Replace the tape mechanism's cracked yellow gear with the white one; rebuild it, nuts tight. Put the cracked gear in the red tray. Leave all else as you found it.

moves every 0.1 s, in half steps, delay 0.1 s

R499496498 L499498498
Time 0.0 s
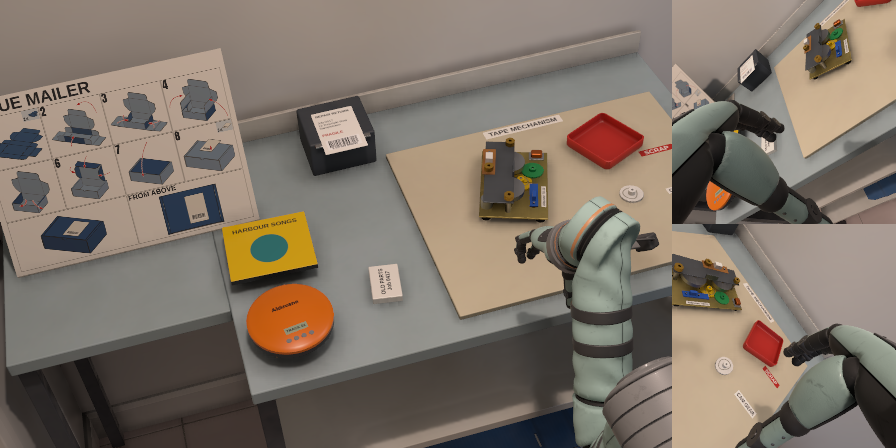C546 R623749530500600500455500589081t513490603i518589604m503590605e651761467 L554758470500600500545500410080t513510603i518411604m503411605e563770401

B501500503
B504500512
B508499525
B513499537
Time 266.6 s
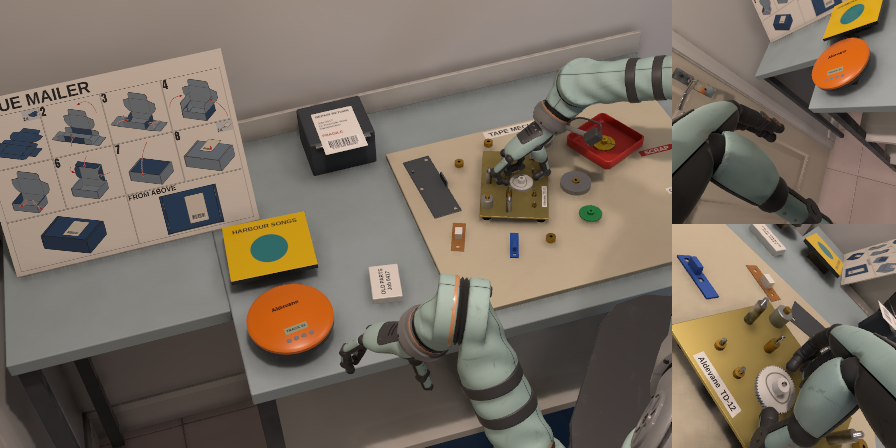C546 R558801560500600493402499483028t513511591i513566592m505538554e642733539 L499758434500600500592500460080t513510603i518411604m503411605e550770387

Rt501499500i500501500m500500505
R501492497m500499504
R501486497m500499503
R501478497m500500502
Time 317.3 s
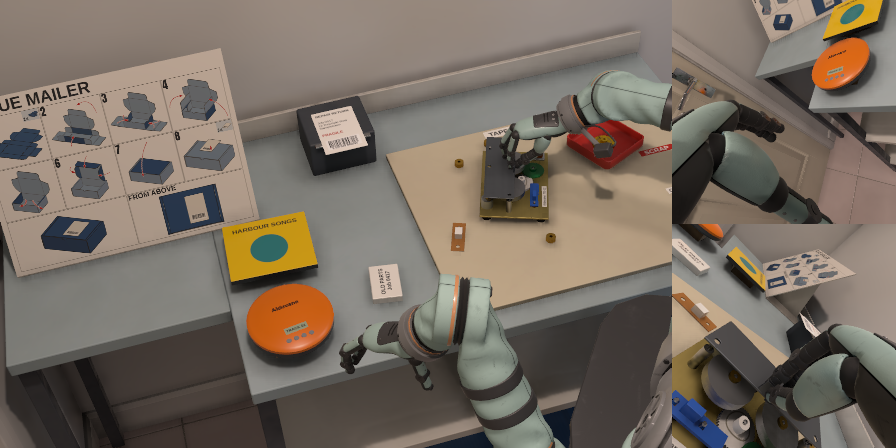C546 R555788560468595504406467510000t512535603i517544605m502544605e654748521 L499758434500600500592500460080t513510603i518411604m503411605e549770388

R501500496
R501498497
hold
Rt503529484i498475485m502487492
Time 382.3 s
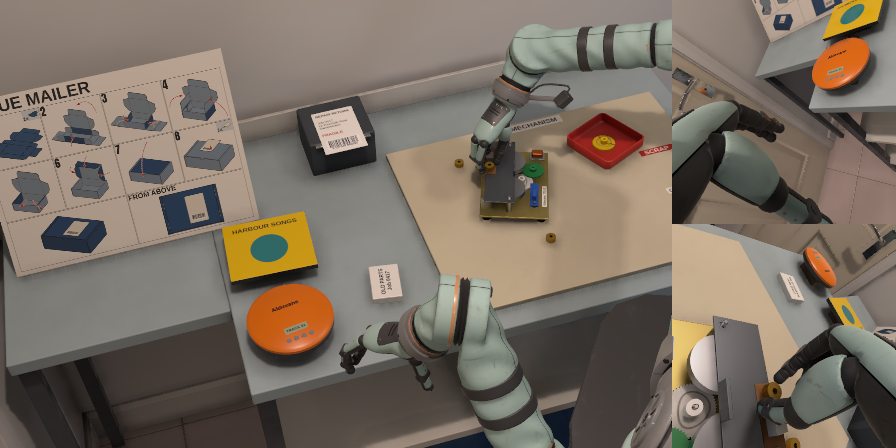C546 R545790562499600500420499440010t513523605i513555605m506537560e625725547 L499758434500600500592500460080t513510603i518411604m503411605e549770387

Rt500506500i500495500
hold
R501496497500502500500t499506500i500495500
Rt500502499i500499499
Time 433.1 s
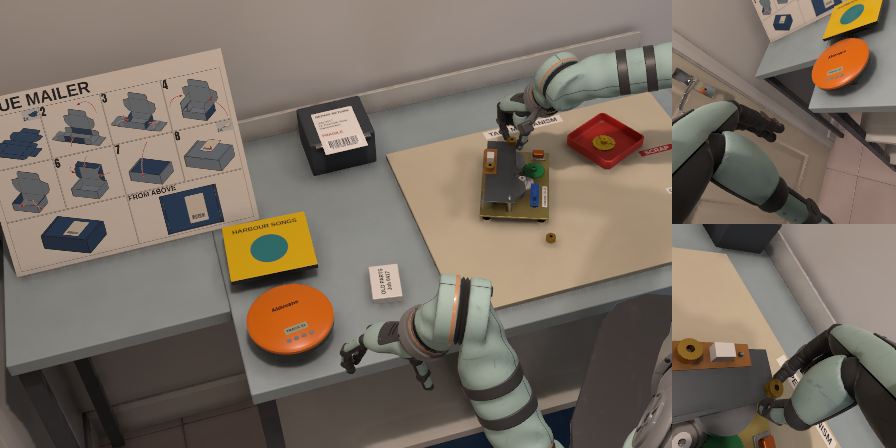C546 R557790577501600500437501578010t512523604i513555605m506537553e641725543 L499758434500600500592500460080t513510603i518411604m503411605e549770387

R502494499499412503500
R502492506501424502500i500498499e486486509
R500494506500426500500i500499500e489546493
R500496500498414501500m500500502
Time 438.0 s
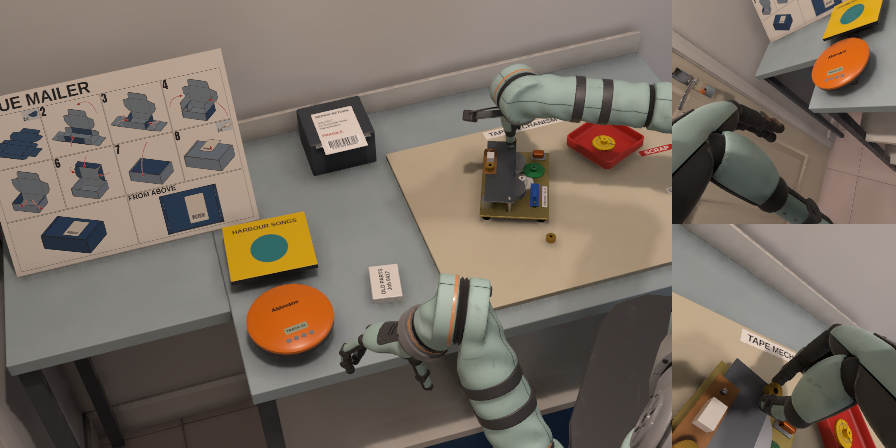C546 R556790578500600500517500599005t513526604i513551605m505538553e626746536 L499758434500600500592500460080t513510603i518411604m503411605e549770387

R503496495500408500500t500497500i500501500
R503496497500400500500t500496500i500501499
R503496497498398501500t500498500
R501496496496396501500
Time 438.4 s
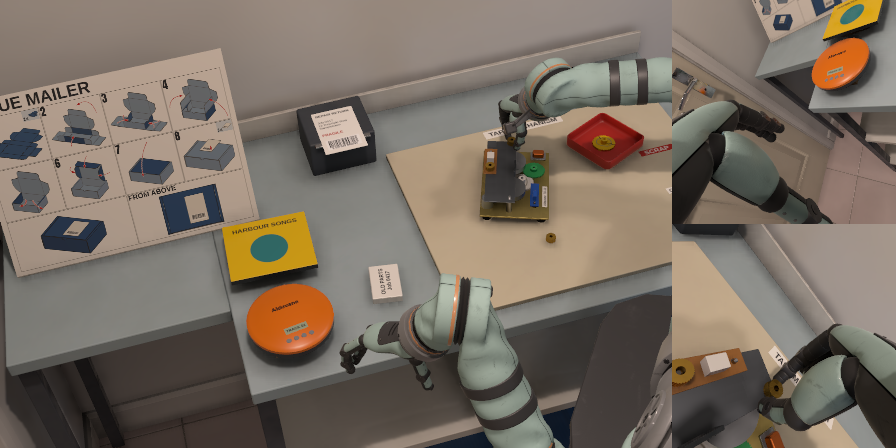C546 R557790577501600500454500589010t513524604i513554605m505538552e639733541 L499758434500600500592500460080t513510603i518411604m503411605e549770387

R501496496496398501500t500501500e500408532
R503494501499408503500
R503492508501420502500
R501492504501418502500
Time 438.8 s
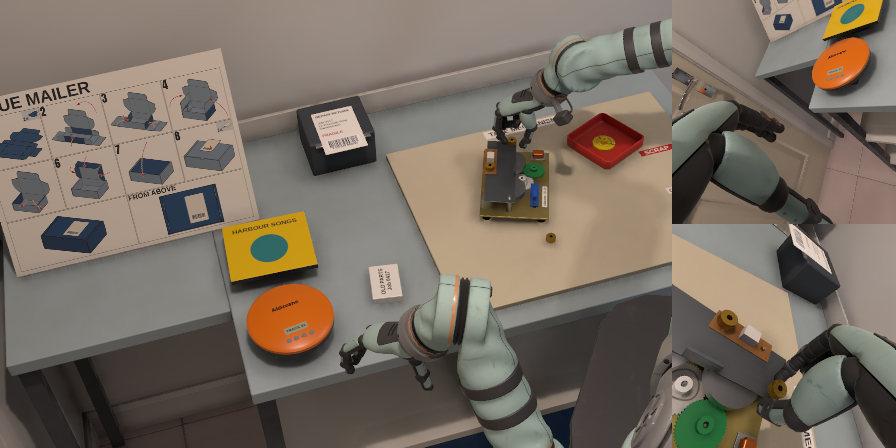C546 R557791577502600500406502533011t513523604i513555605m505538552e641716546 L499758434500600500592500460080t513510603i518411604m503411605e549770387

R499494498499406503500i500498500
R499496496499398503500i500499500
R499496496498398501500
R499496496500404500500i501498500
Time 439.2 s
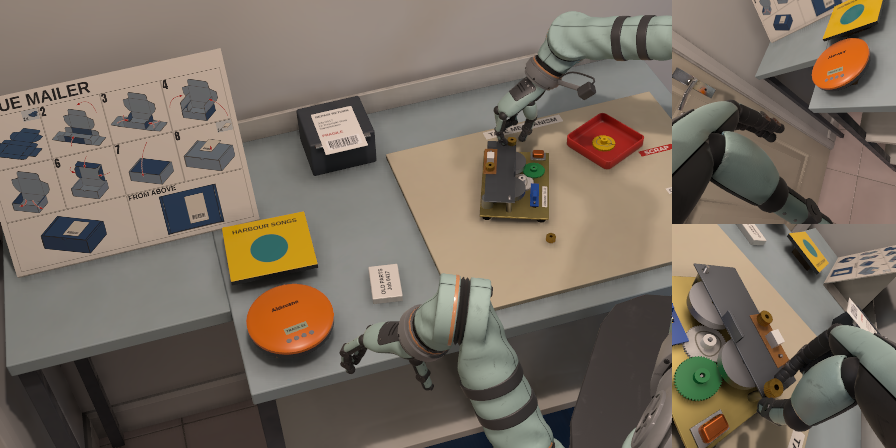C546 R557790578500600500406500466010t513524604i513555605m505538552e633725546 L499758434500600500592500460080t513510603i518411604m503411605e549770387

R498494494500418500500i500499500
R498494494501436497500
R501494497501456497500t500499500i500502500m500500502
R503496497501474497500i500502500m500498504
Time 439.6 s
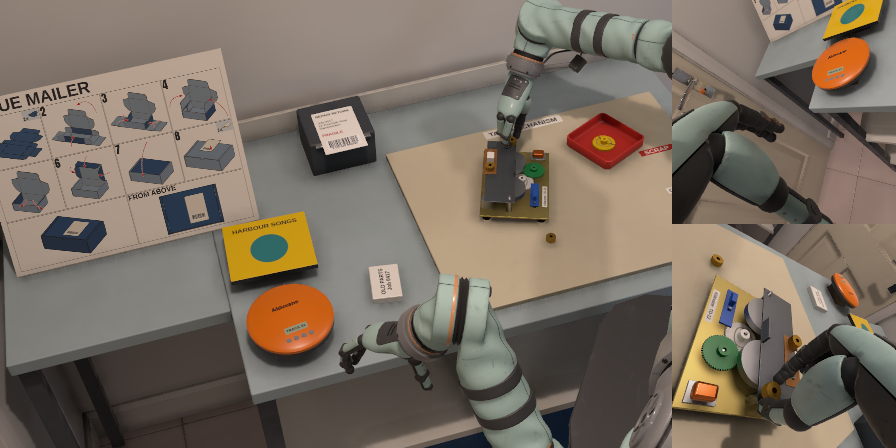C546 R556790577499600500443499418010t513524604i513554605m505538552e615728547 L499758434500600500592500460080t513510603i518411604m503411605e549770387

R503498497502488499500m500499506
Ri500501500m500498505
Rm500500506
hold
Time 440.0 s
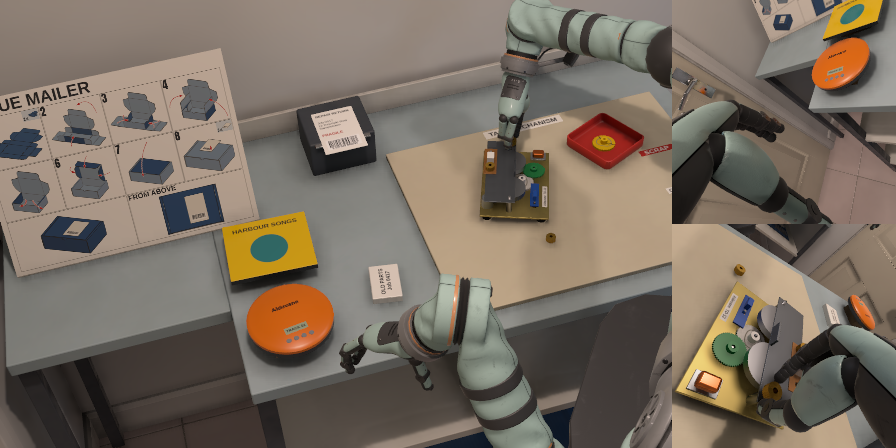C546 R556790577500600500454500411011t513523604i513556605m505536558e611728547 L499758434500600500592500460080t513510603i518411604m503411605e549770387

Rt500504500i500496500
hold
R501496497500502500500i500496500m500500501
Rt499503500i500496500
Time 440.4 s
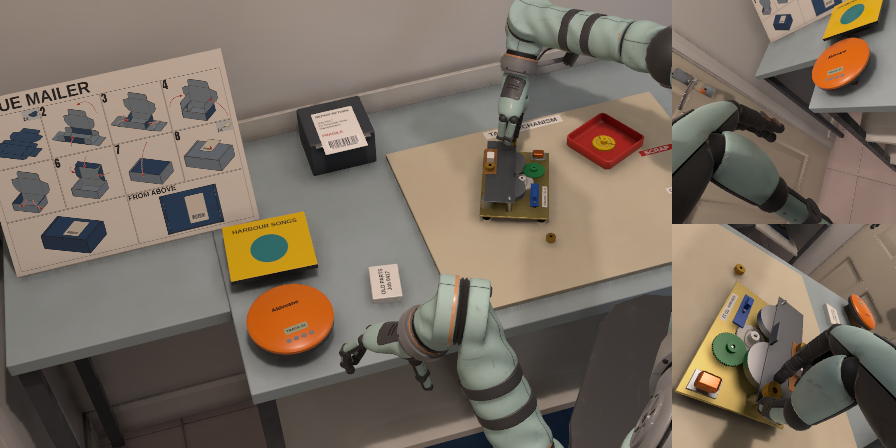C546 R556790577500600500454500411007t513525604i513554605m505536562e611728547 L499758434500600500592500460080t513510603i518411604m503411605e549770387

R501496497500504500500t499498500i500496500
R501496497500506500500t500499500i500499500
R501496497500516500500t501504499i501496499m500500499
R501496497502536499500t501509498i501492497m500500497
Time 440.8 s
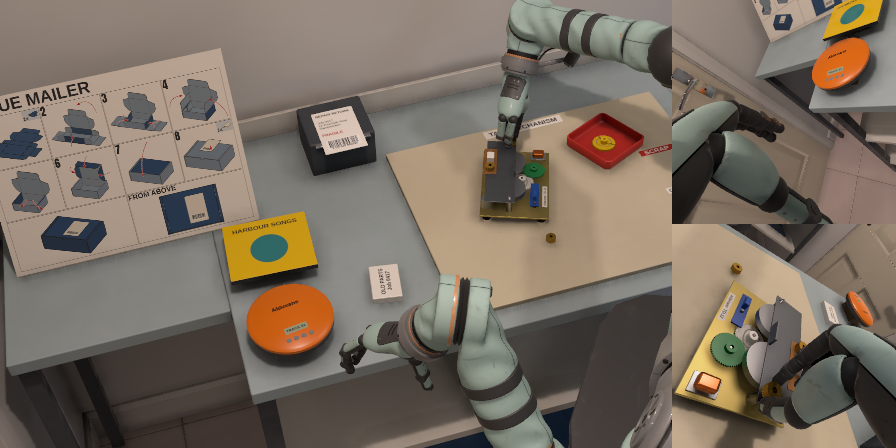C546 R556790577500600500451500413007t513525604i513552606m505536562e611728547 L499758434500600500592500460080t513510603i518411604m503411605e549770387

R504496499502558499500t501505499i501495498
R504496499500582500500t501506499i501494498m500500497
R504496499501598502500i501493498m500500497
R506496498501602502500t501507498i501491497
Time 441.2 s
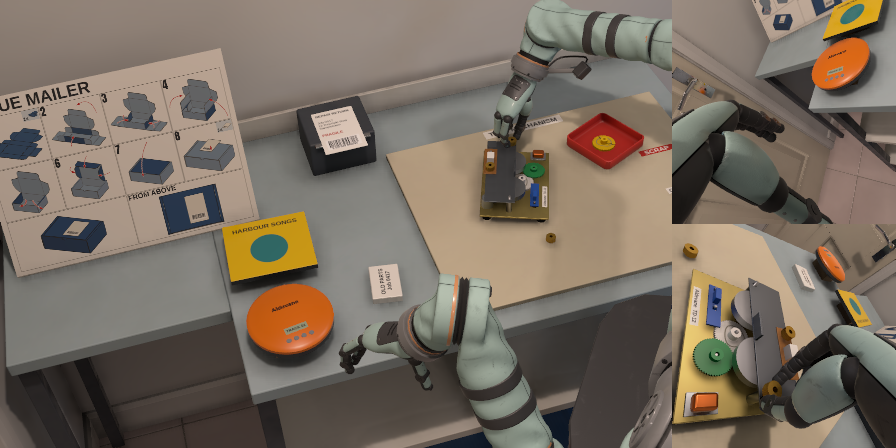C546 R556790577501600500419501441005t512527604i513552605m505536560e625728546 L499758434500600500592500460080t513510603i518411604m503411605e549770387

R506496498501596502500t501507498i501490497m500500497
R503496497501586502500t501507498
R501496497501580502500t501506498i502489496m500500497
R503498495500576500500e511474503
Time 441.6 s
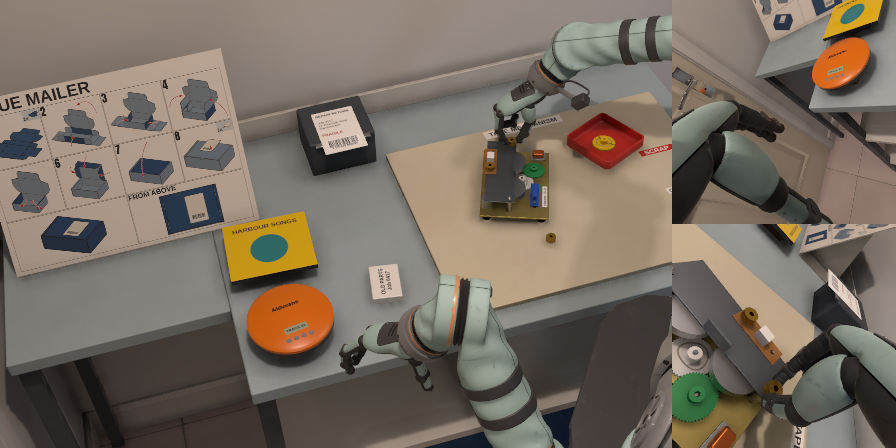C546 R557790577501600500400501508003t513529604i513552605m506537556e639719546 L499758434500600500592500460080t513510603i518411604m503411605e549770387

R502498493501576502500m500500498e520538483
R501496496501580502500i501490497m500501498
R503494497503592501500t503506498e496578474
R501496497502600499500
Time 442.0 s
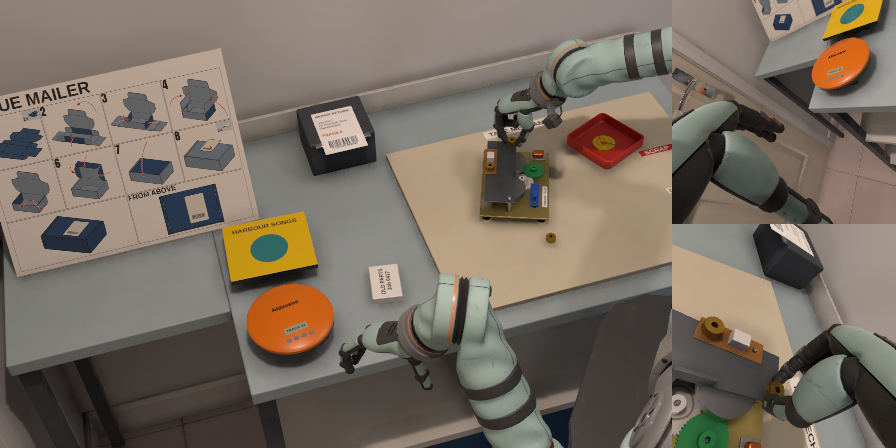C546 R557790577501600499421501562003t511529603i513551605m506537554e642722544 L499758434500600500592500460080t513510603i518411604m503411605e549770387

R500496500502604499500
R500496500504600499500i502489496
R501496497504586499500
R501494497502570499500t501508498i501491497
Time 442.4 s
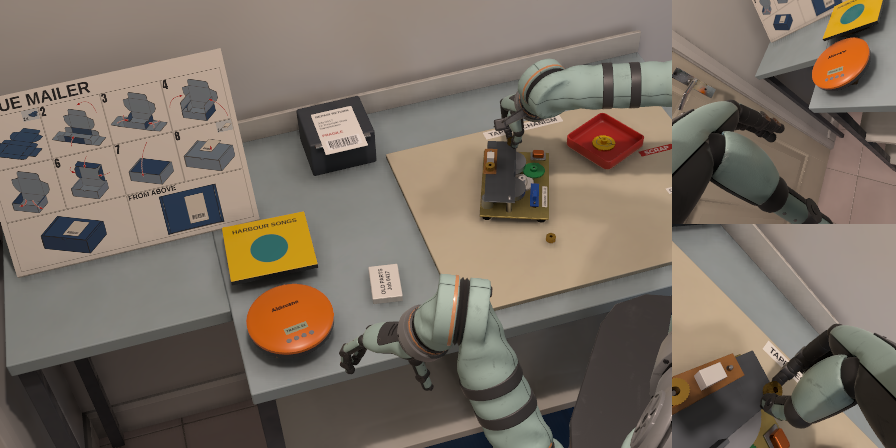C546 R557790577500600499485501599004t513528604i513550605m506538553e633739539 L499758434500600500592500460080t513510603i518411604m503411605e549770387

R501494497501550497500
R501496497501532497500
hold
R501496497500504500500
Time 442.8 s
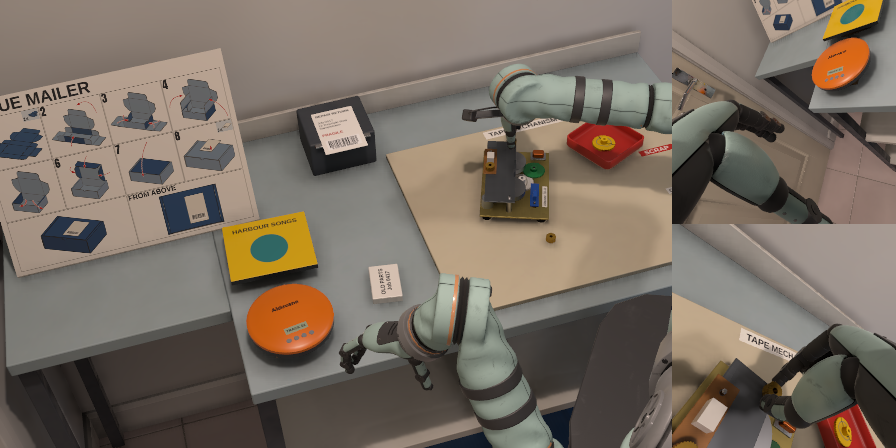C546 R557790578500600500525500597004t513527604i513550605m506538553e623747535 L499758434500600500592500460080t513510603i518411604m503411605e549770387

hold
hold
R501494497502498499500t501506498i501494498
R501494497502490499500t500502500i500498500
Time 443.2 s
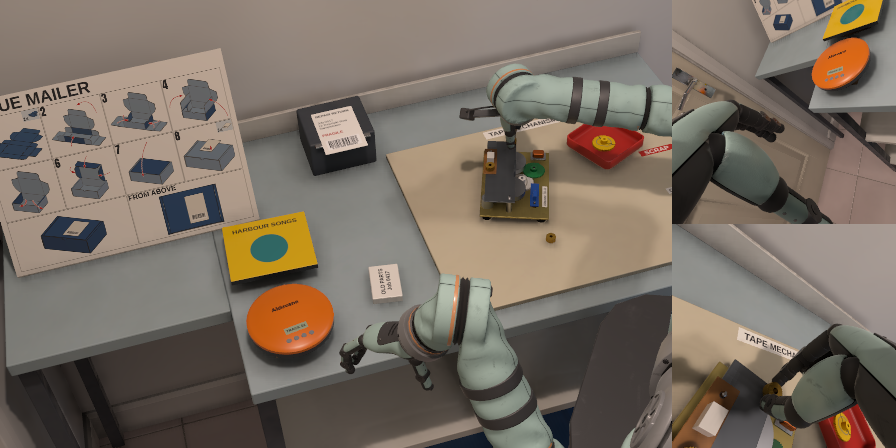C546 R556790578500600500526500596004t513527604i513550605m506538553e623748535 L499758434500600500592500460080t513510603i518411604m503411605e549770387

R501496496500472500500t500499500i500501500
R501496496500452500500t500499500i500501500
R503496495500428500500t500498500i500502500
R503496495498408501500t500498500
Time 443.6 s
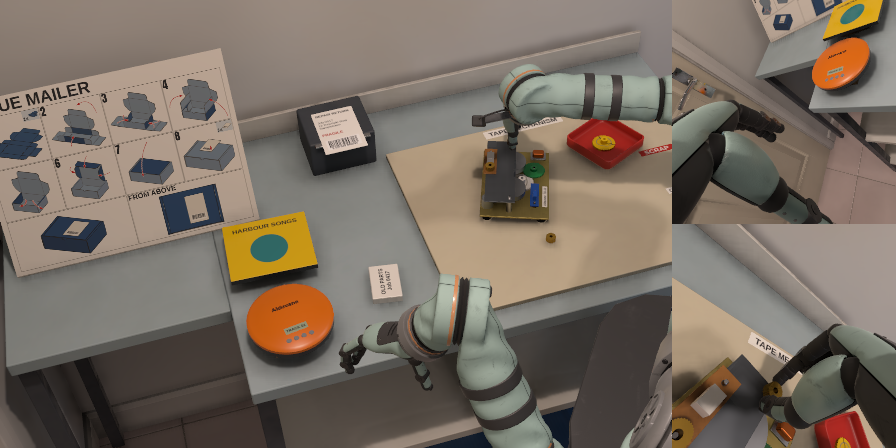C546 R556790577501600500499500600007t513526604i513552605m506538553e628744537 L499758434500600500592500460080t513510603i518411604m503411605e549770387

R503496495498398501500t500498500
R501496497498396501500i500500499
R501496497498396501500
R501496496498398501500e500406532
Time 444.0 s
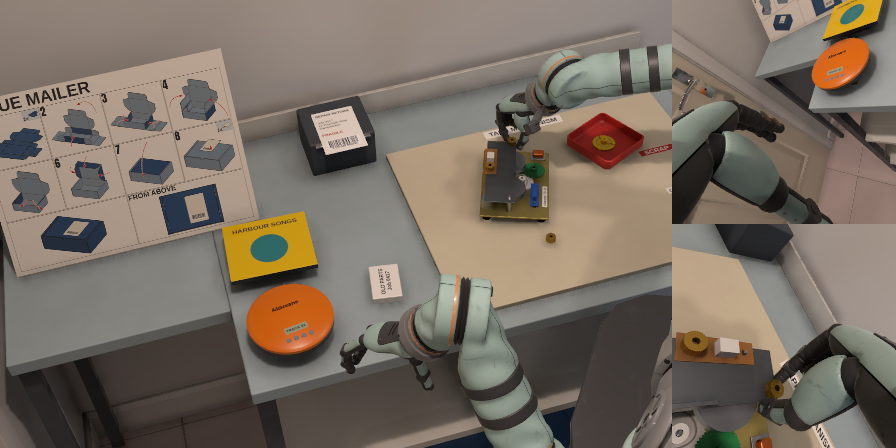C546 R557790577502600500430501571010t512524604i513555605m506538553e641729542 L499758434500600500592500460080t513510603i518411604m503411605e549770387

R502494499499408503500
R504492507499420503500i500498500e487490506
R501494504498420501500e485542492
R499494498499408503500
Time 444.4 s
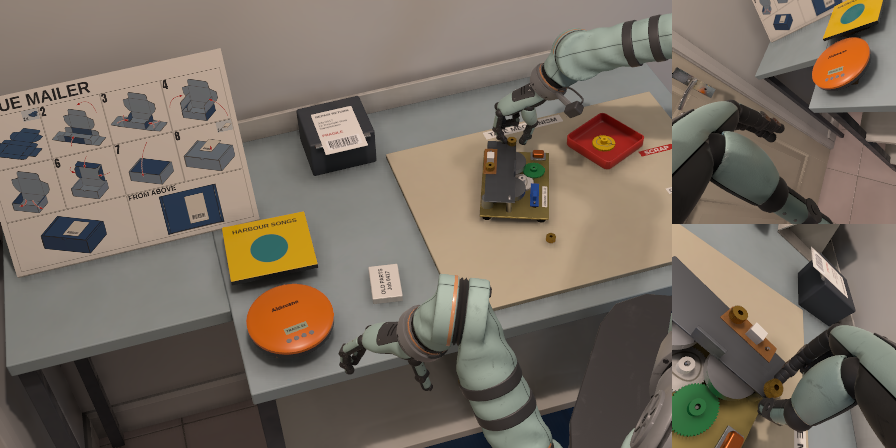C546 R557790578502600500401502512010t512524604i513555605m506538553e640716546 L499758434500600500592500460080t513510603i518411604m503411605e549770387

R499496496499398503500
R499496496498396501500i501498499
R499494496500404500500i501497499
R498494494502418499500
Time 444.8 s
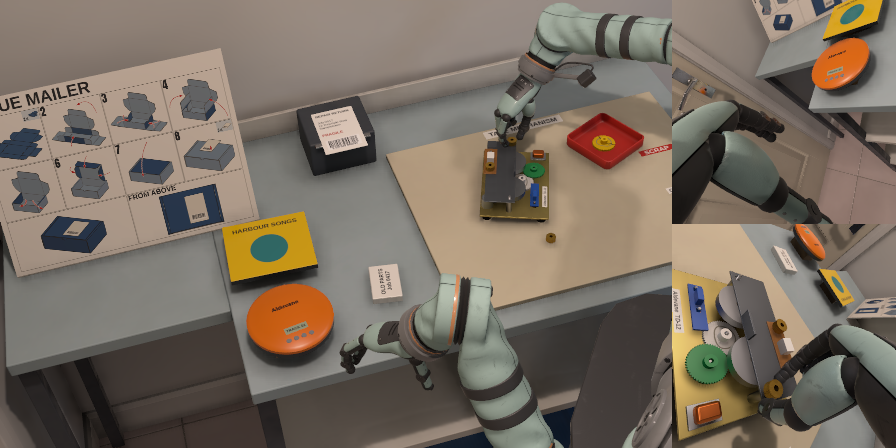C546 R557790578500600500419500441009t512524604i513554605m506538553e628727546 L499758434500600500592500460080t513510603i518411604m503411605e549770387

R500496494502436499500
R503496495501456497500i500501500
R503494497501474497500i499502501m500499504
R501496497499488498500t500499500i499503501m500499506
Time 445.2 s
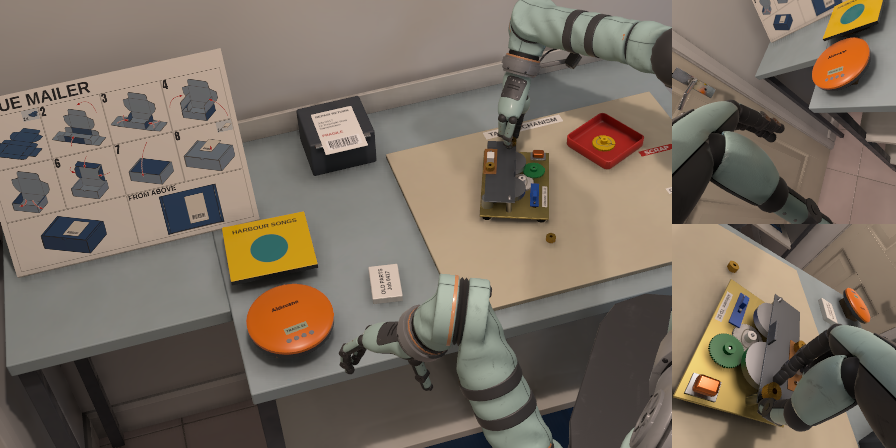C546 R556790577500600500451500413009t512524604i513553604m506538553e613729547 L499758434500600500592500460080t513510603i518411604m503411605e549770387

Rm500498504
Ri500502500m500500504
Rm500500504
Rt500504500i500496500m500501505
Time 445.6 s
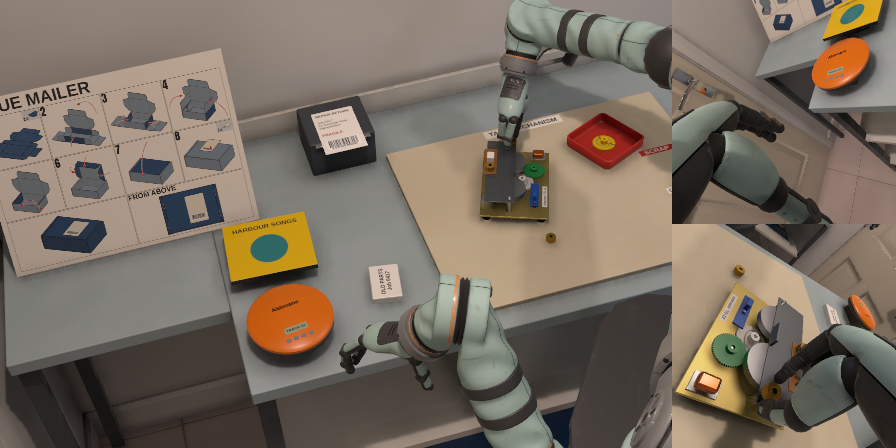C546 R556790577500600499454500411010t512523604i513556605m506536559e610728546 L499758434500600500592500460080t513510603i518411604m503411605e549770387

R501496497502502499500i500496500
Ri500496500
R501496497500502500500t500499500i500496500
R501496497500504500500i500496500
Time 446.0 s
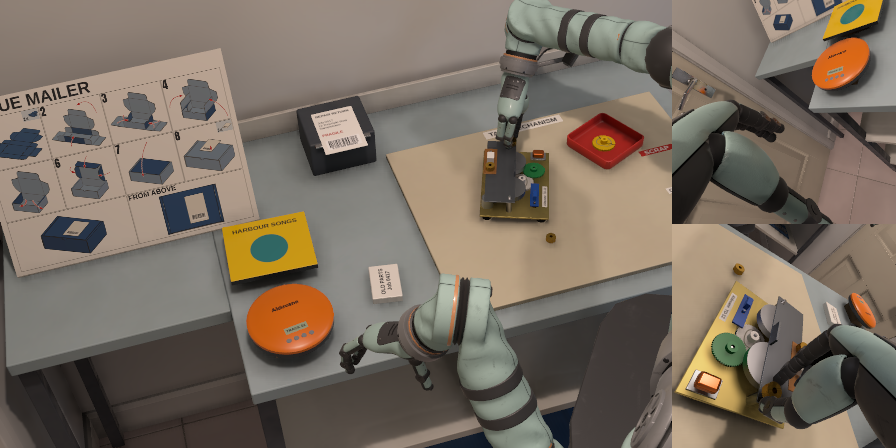C546 R556790577501600500453500412006t512526604i513552605m506537563e610728547 L499758434500600500592500460080t513510603i518411604m503411605e549770387

R501496497500506500500t501500500i500499500
R504496499501516502500t501505499i501496498m500500499
R504496499501536502500t501509498i501493497m500500497
R504496499500560500500t501511497i502490496
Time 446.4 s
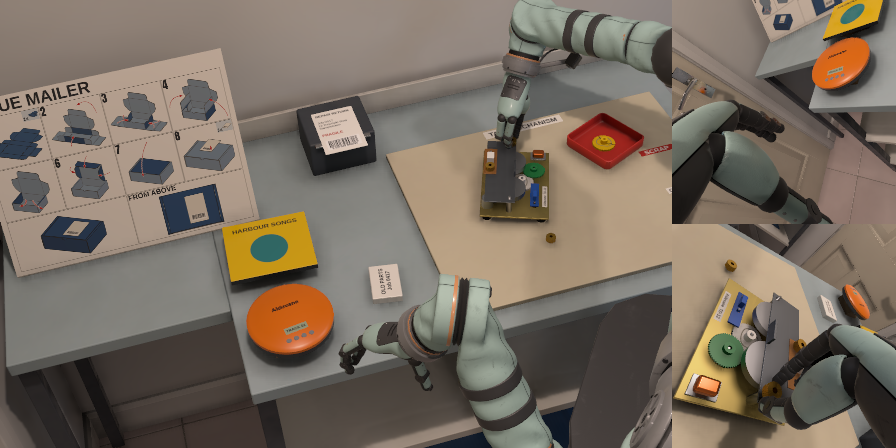C546 R556790577500600500444500417006t513526604i513551605m506537562e613729547 L499758434500600500592500460080t513510603i518411604m503411605e549770387

R504496499500582500500m500500497
R504496499500598500500m500500497e595478495
R504496499503604501500t502508498
R504496499503598501500i501491497m500500497
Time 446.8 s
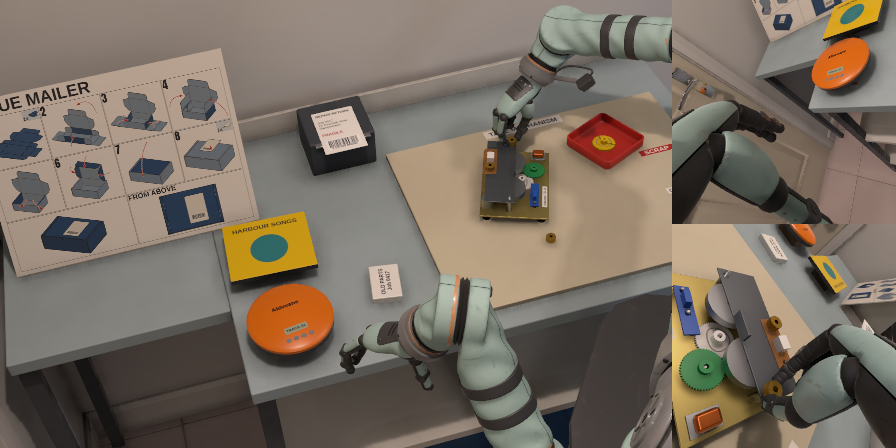C546 R557790578502600500406502467003t512528603i514551605m506537558e630726546 L499758434500600500592500460080t513510603i518411604m503411605e549770387

R503496497501586502500
R503496497501578502500
R502496493501574502500t502506498i501489497m500500498e513482500
R499496492499574503500e523548480
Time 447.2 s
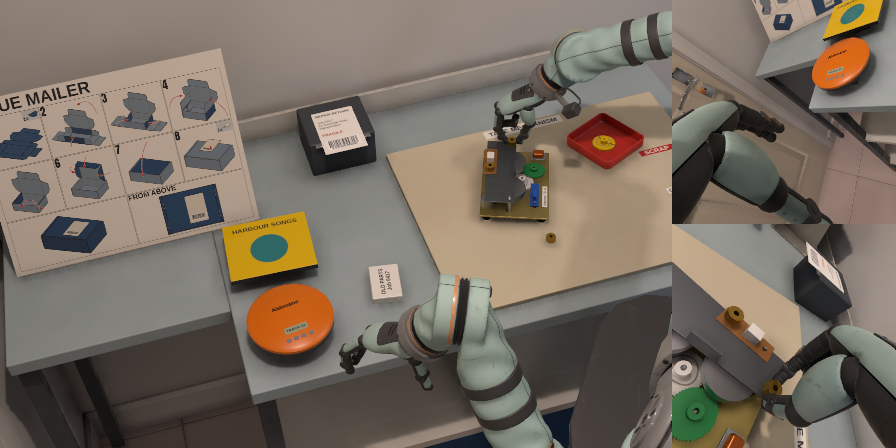C546 R557790577502600500405502530003t512529604i513552605m506537556e639714547 L499758434500600500592500460080t513510603i518411604m503411605e549770387

R501496496501580502500e516578472
R504496499503592501500t503507498m500500498
R501496497503602501500
R501496497502604499500i502490497m500501498
